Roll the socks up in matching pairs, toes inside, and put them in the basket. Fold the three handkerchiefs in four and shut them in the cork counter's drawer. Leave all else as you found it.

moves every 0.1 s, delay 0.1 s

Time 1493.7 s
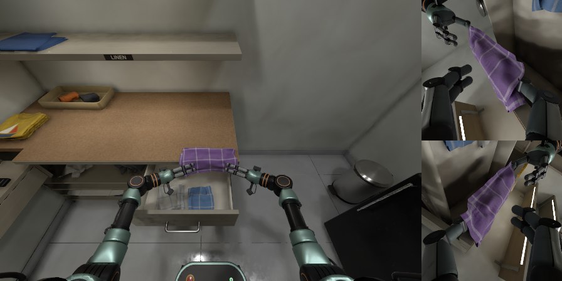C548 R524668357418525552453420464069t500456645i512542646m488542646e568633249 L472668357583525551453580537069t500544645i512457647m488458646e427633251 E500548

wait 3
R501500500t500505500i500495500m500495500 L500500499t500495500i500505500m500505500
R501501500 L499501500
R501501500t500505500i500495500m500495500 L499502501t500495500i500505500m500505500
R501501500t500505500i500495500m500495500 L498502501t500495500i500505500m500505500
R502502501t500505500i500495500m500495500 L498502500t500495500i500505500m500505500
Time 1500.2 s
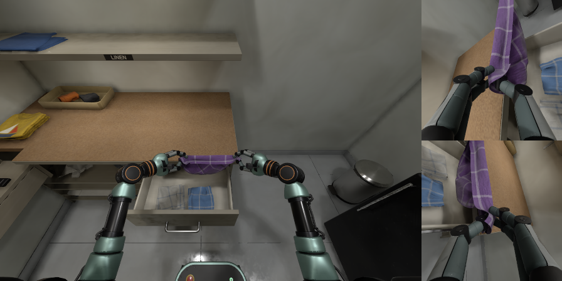C548 R528646358436545563512426566000t500495646i512503646m488506648e567634243 L468646358565544562512575434000t500503645i512497648m488499646e427634243 E500548

R500487501489512509500 L500487500489488491500
R500487501489511509500 L501487499489488491500
R500487500489511509500 L501487500489488491500
R500487500489512509500 L500486501488488491500
R501488500489512509500 L500488501489489491500
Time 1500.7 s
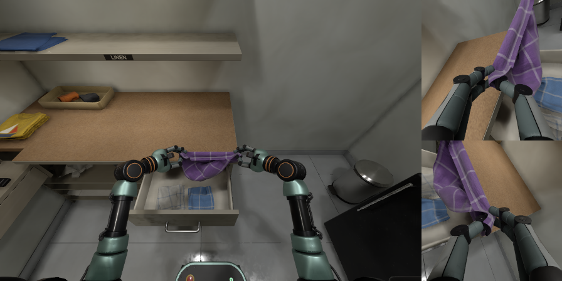C548 R529639358443548566541446574000t500495646i512503646m488506648e563634244 L468639359558548566540554426000t500503645i512497648m488499645e432634244 E500548

R500492500493507506500 L500492500493493494500
hold
hold
hold
hold
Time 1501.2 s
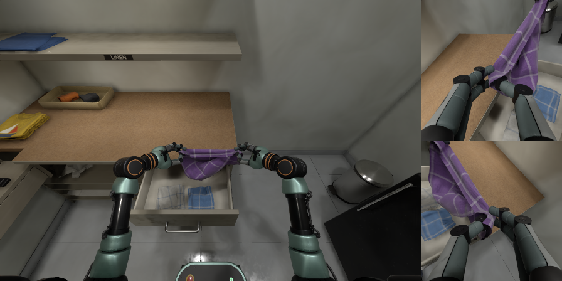C548 R529636359445550567550456574000t500495646i512503646m488506648e562634245 L468637359556550566549544425000t500503645i512497648m488500645e433634245 E500548

hold
hold
hold
hold
hold
R500492499 L500492499
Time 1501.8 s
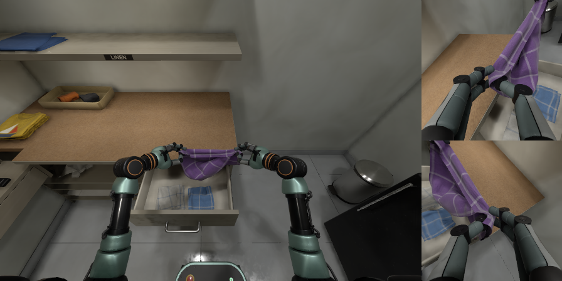C548 R529636359445550567550455574000t500495646i512503646m488506648e562634245 L468637359556550566549545425000t500503645i512497648m488500645e433634245 E500548

R500485499499500499500 L500485499500500501500
R500481499 L500481499
R500482498 L500482498499501501500
R500482498500499499500 L500482498
R500482499 L500482499
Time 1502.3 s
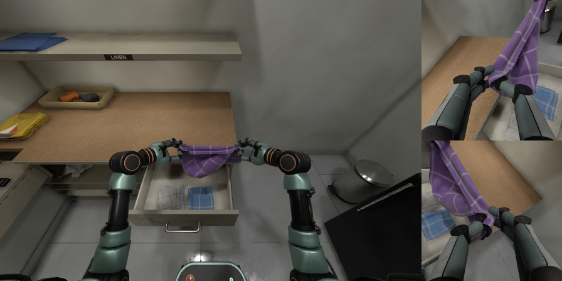C548 R528629358445551567550456575000t500495646i512503646m488506648e562634247 L468629359556551566548545425000t500503645i512497648m488500645e433634248 E500548

R500483499499499499500 L500483499499500501500
R500482499 L500482499
R501482499 L500482499
R500482499500500499500 L500482499500501500500
R500482498500499499500 L500482498500501501500
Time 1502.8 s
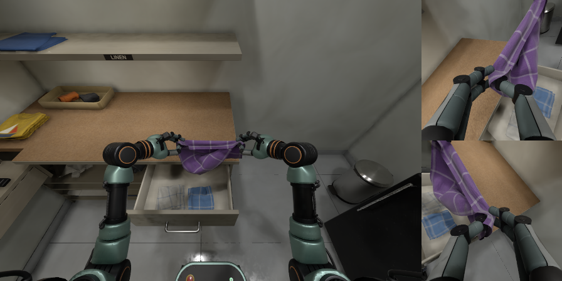C548 R529620358445552565548456576000t500495646i512503646m488506648e562633253 L468620359555552565547545424000t500503645i512497648m488500645e433633253 E500548

R499484498499499499500 L500484498499501501500
R500489499 L500489499
hold
hold
hold
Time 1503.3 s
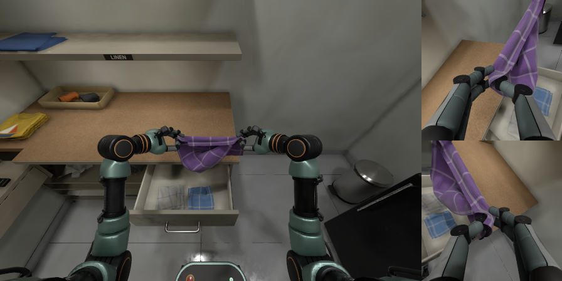C548 R528615358445554564547456576000t500495646i512503646m488506648e562632257 L468615358556553564546544423000t500503645i512497648m488500645e433632258 E500548

Rm500504498
Rm500508499
Rm500508499
Rm500508499
hold
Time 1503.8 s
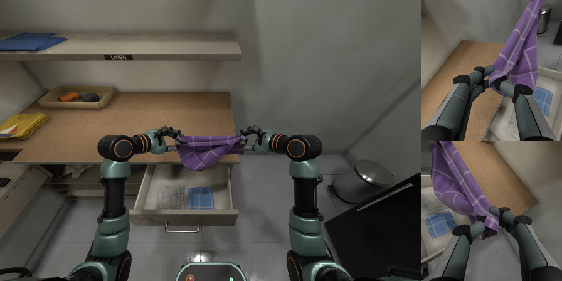C548 R528615358445553564547456577000t500501644i512504647m488516647e562632257 L468615358556553564546544423000t500503645i512497648m488500645e432632258 E500548

hold
hold
hold
hold
hold
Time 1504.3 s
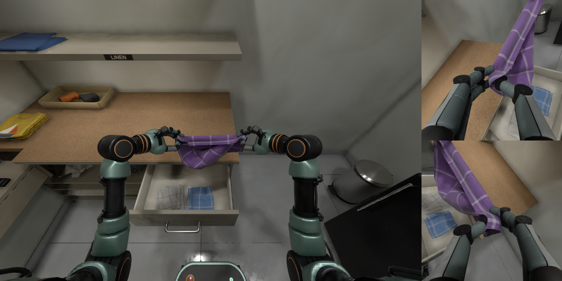C548 R528615358445554564547456576000t500503643i512504647m488520646e562632257 L468615358556553564546544423000t500503645i512497648m488500645e432632258 E500548

hold
hold
hold
hold
hold
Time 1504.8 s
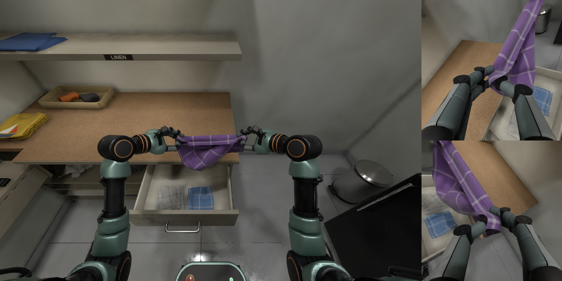C548 R528615358445554564547456576000t500503643i512504647m488520646e562632257 L468615358556553564546544423000t500503645i512497648m488500645e432632258 E500548

hold
hold
hold
hold
hold
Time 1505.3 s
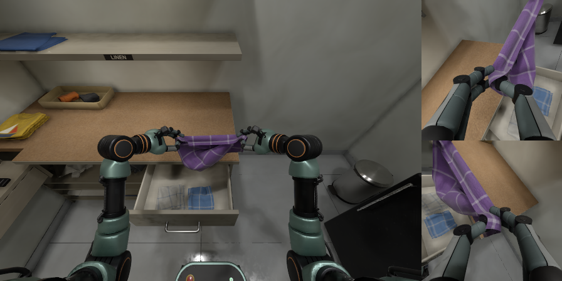C548 R528615358445554564547456576000t500503643i512504647m488520646e562632257 L468615358556553564546544423000t500503645i512497648m488500645e432632258 E500548

hold
hold
hold
hold
R500502505 L500502505500500501500
R500505512499499499500 L500505512499501501500
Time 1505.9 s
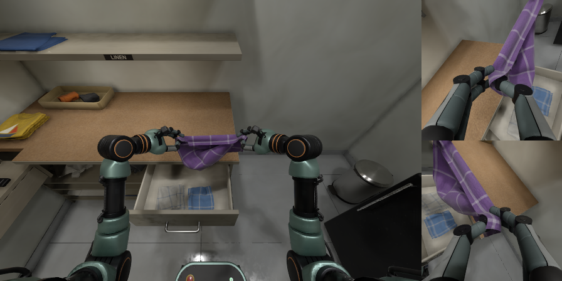C548 R528615358445554564547456576000t500503643i512504647m488520646e562632257 L468615358556553564546544423000t500503645i512497648m488500645e432632258 E500548

R500507516498498498500 L500507516498502502500
R500507517498498498500 L500507517498502502500
R500507516 L500507516498501502500
R500506515499499499500 L500506515498501501500
R500506514498498498500 L500506514499501501500
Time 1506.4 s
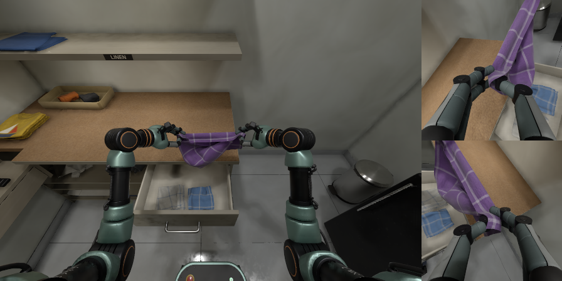C548 R528619367445557561544457579000t500503643i512504647m488520646e561630265 L468620367556557560542543420000t500503645i512497648m488500645e434630266 E500548

R500506515498498498500 L500506515499502502500
R500507516498499498500 L500506516498502502500
R500507515499499499500 L500507515
R500507515499498499500 L500507515499501502500
R500506515499498498500 L501506515499501502500
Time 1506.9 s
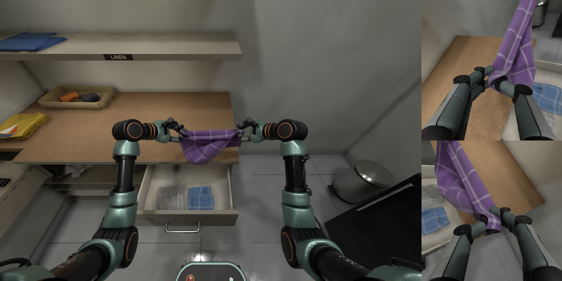C548 R528624375445560558540458582000t500503643i512504647m488520646e561627272 L469624375556560557539542418000t500503645i512497648m488500645e435627273 E500548

R500508514499499498500 L501507514498501502500
R500509513499499499500 L500510514498501502500
R500510514499499499500 L499510514
R500510514499500498500 L500510513499501501500
R500510513499500498500 L500510513499501502500
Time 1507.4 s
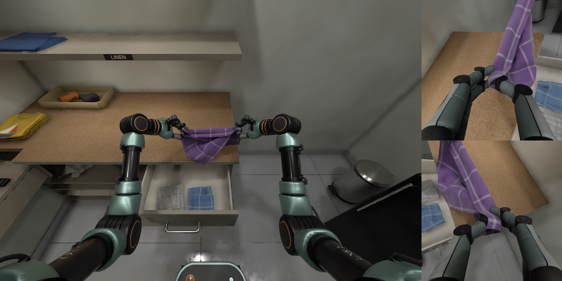C548 R528628382445563555537459584000t500503643i512504647m488520646e560624278 L469628383555563554536541416000t500503645i512497648m488500645e436624278 E500548

R500510513499499498500 L500510513499501502500
R501510514499499498500 L500510514499501502500
R501510514499499499500 L500510514
R500510514499499499500 L500509514499501502500
R500510514499499498500 L500510513499501502500
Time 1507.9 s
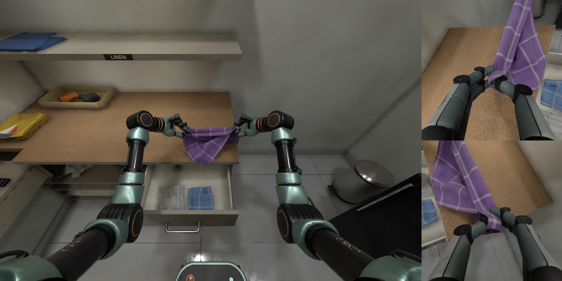C548 R528635391446566552534460585000t500503643i512504647m488520646e559619285 L469635391555566552533540414000t500503645i512497648m488499645e437619285 E500548

R500509513499499498500 L500510514499501502500
R500509512499499498500 L500510512500501502500
R500508503503496497500 L500508503503504503500
R500507494506493496500 L500507494506507504500
R501507488508491496500 L499506489508509505500
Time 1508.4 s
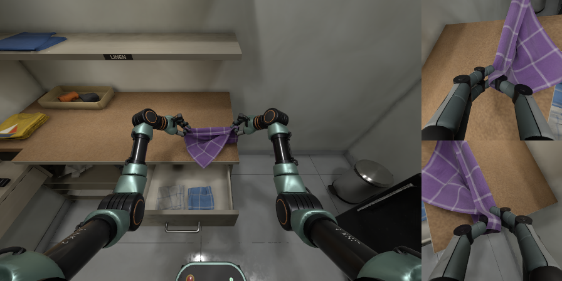C548 R528640396447568550529459586000t500503642i512504647m488520646e559616288 L469640396554568550528541413000t500503645i512497648m488499645e438616289 E500548

R501505488509490496500 L499505488509510505500
R500506489509490495500 L500506489508510504500
R500506490508490495500 L500507490508510504500
R500507490508490496500 L500506489508510505500
R500506489508491496500 L499506489508509505500
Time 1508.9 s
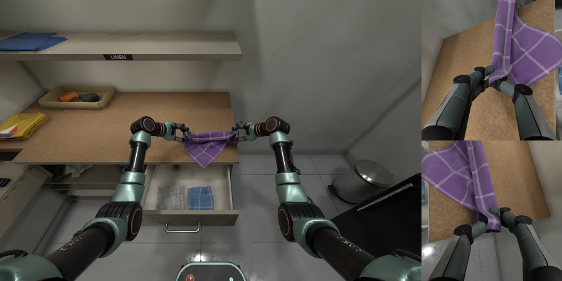C548 R528644391443565550508443582000t500504642i512504647m488520646e561621282 L469644391558565550507556418000t500503645i512497648m488499646e436621283 E500548

R500507487507494497500 L500507487507506503500
R500506487506498499500 L500507487506503501500
R500508486505500500500 L500508486505501500500
R500508486504500500500 L500508486505500500500
R500508486504500500500 L500508487505500500500
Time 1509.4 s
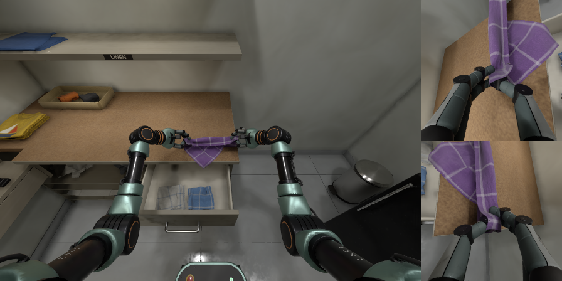C548 R528648386442562553501435576000t500504642i512504647m488520646e561625276 L469648386559562552499565424000t500503645i512497648m488498646e435625277 E500548

R500508487505500501500 L500507487505500500500
R500508487505500501500 L500508487505500500500
R500508487505500500500 L500508486505500500500
R500507486505500500500 L500508486505500500500
R500508486505500500500 L500507486505500500500
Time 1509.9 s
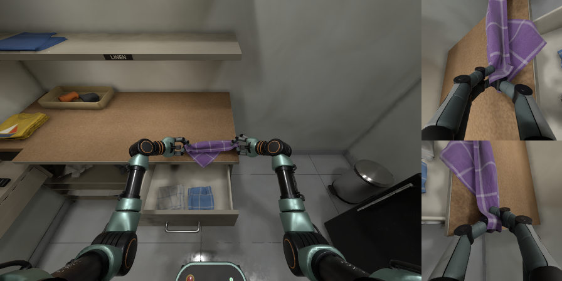C548 R528652379442557558501429570000t500504642i512504646m488520646e562629266 L469653379559557557499571430000t500503645i512497648m488498646e434629267 E500548

R500507488505499500500 L500507487505500499500
R500506488504499500500 L500506488504501499500
R500505488504499501500 L500506489504501499500
R500505488505499501500 L500505489505501499500
R500506488505499501500 L500506488505500500500
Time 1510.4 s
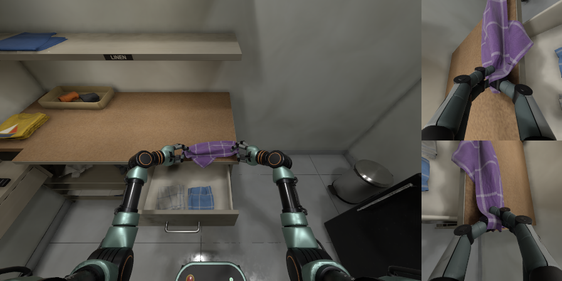C548 R528656373441552562500423564000t500504642i512504646m488521646e562632257 L469656373560551561500577436000t500503645i512498648m488499646e434632258 E500548

R500506488505500501500 L500505488505500500500
R499505489504500501500 L501505488504501499500
R499505488504499501500 L501506488504501499500
R500505489504499500500 L500505489504501500500
R500506489504499500500 L500505489504501500500
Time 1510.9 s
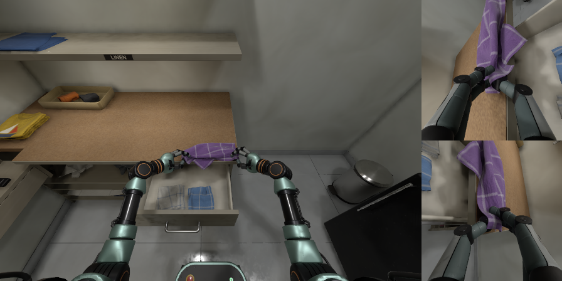C548 R528659368440546565501418558000t500504642i512503646m488521646e563634250 L469660368561546565500582442000t500503645i512497648m488498646e433634250 E500548

R500505490504499501500 L500504490504501499500
R499504491504499501500 L500505491504501499500
R500503492503499501500 L500504492503501499500
R500503492503499501500 L500503492503501499500
R500502493503499501500 L500502493503501500500
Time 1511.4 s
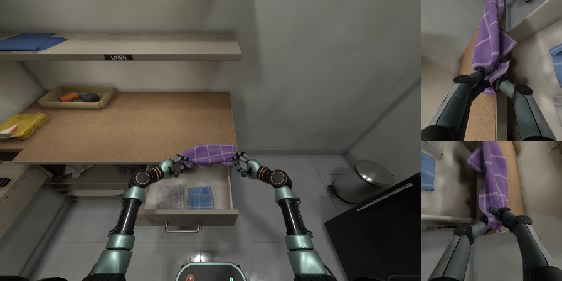C548 R528662363438540567501415552000t500504642i512503646m488521646e564634243 L469663363563540566500585448000t500503645i512497648m488498646e432634244 E500548

R500503492503499500500 L500503493503501500500
R500503492503498500500 L501503492503501499500
R500502493503498501500 L501502492503501499500
R500501495502499501500 L500501495
hold
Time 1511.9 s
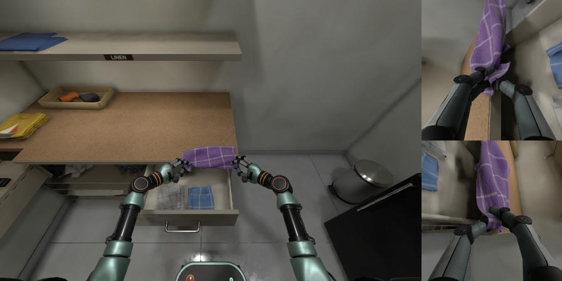C548 R528664360436537568500412548000t500504642i512503646m488521646e565634241 L469664360564536567500588452000t500503645i512498648m488498646e431634241 E500548

hold
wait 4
R500498500t500511492i500488494m500492500
Rt500475503i500516500m500494500
R500497500t500465502i500526499m500504500
R500497500t500456502i500530500m500513500
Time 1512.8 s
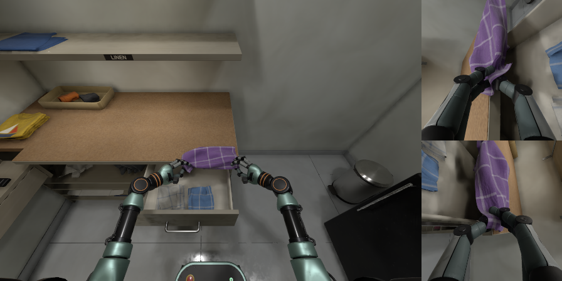C548 R528664359436536568500412547000t500502641i512503645m488518647e565634240 L469664359564536567500588453000t500503645i512498648m488498646e431634241 E500548

R500497501t500470500i500525500m500513500
R500497501t500492501i500509501
Rt500504501i500501501
R501497500t500507501i500497501
R501497500
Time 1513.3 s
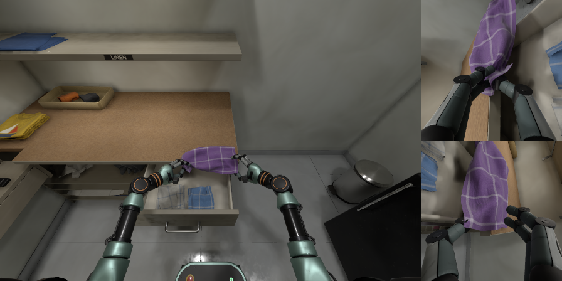C548 R528663360436536568500412547050t500464645i512533646m488530647e565634241 L469664359564536567500588453000t500503645i512498648m488498646e431634241 E500548

R500497500
R500497500i500499500
R500497501
R501497501
R500497500
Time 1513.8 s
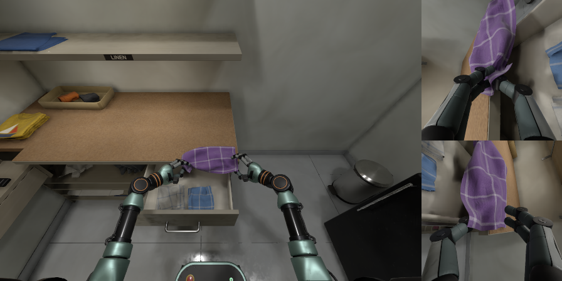C548 R528662361436536568500412547045t500468645i512530647m488530647e565634241 L469664359564536567500588453000t500503645i512498648m488498646e431634241 E500548

R500497500
R500497500
R501497500
R501497500
R500497501
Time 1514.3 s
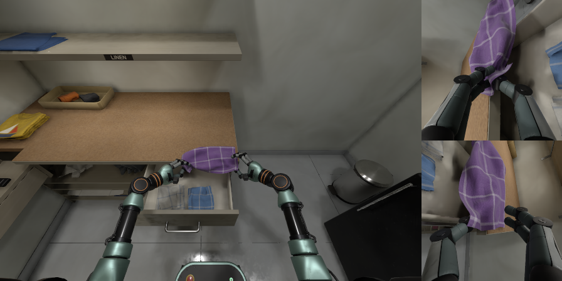C548 R528661361436536568500412547045t500468645i512530647m488530647e565634242 L469664359564536567500588453000t500503645i512498648m488498646e431634241 E500548

R500497501
R500497500
hold
R500498500
hold
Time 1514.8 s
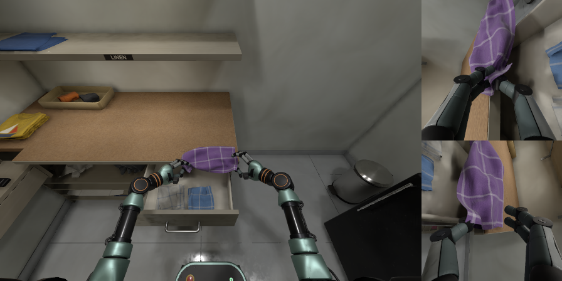C548 R528660362436536568500412547045t500468645i512530647m488530647e565634242 L469664359564536567500588453000t500503645i512498648m488498646e431634241 E500548

R500499499
hold
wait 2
R500501498503497498500
R499502497506494496500
R499502496508493495500
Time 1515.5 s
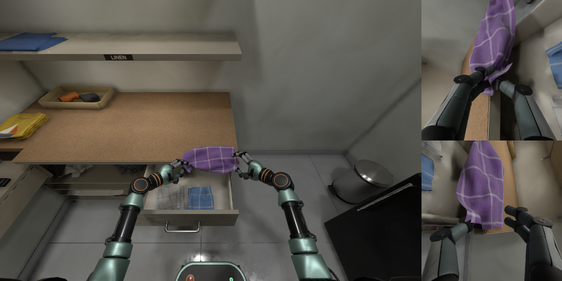C548 R528660361435536567499411546045t500468645i512530647m488530647e566634243 L469664359564536567500588453000t500503645i512498648m488498646e431634241 E500548

R499502496508493495500
R499503496507493495500
R499503496507493495500
R499503496507493495500
R499503496508492495500
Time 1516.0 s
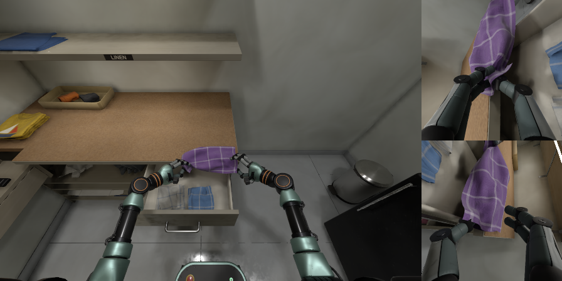C548 R528662360430533563486407533045t500468645i512530647m488530647e567634243 L469664359564536567500588453000t500503645i512498648m488498646e431634241 E500548

R499502496508492495500
R499502496507493495500
R499502496507493496500
R499503496507493496500
R499503496507493495500
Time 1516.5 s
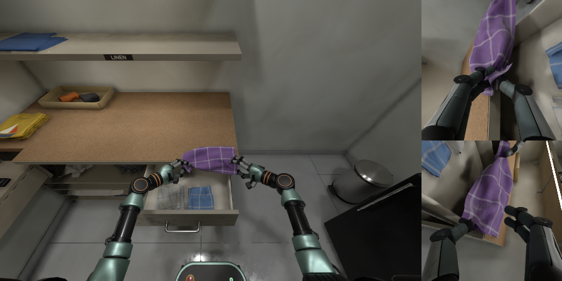C548 R527664358425531558474405517045t500468645i512530647m488530647e569634245 L469664359564536567500588453000t500503645i512498648m488498646e431634241 E500548

R498502497507493495500
R499502497507494497500
R500502498507496498500
R500503498506497498500
R499503498506498499500
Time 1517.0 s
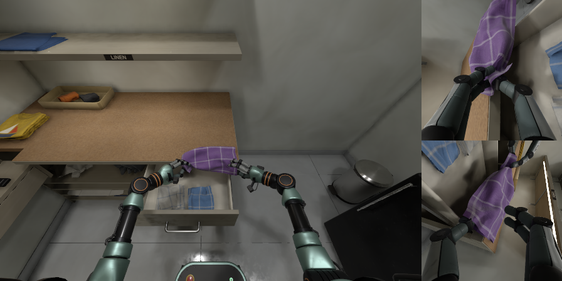C548 R526665357421529553466406502045t500468645i512530647m488530647e570633247 L469664359564536567500588453000t500503645i512498648m488498646e431634241 E500548

R499503498506498499500
R500503498506497499500
R500502499506497499500
R500503499506497499500
hold
